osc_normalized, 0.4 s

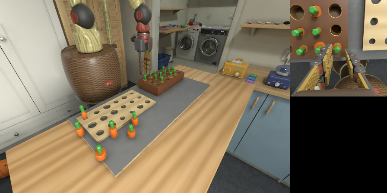R 408 138 125, 1 0 -100, 6 -100 0, 29. Camera 933 -354 419, -61 57 -55, 69 72 -2

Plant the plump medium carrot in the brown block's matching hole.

[0.293, -0.357, 0.182, 0.000, 0.000, 0.000, 0.57]
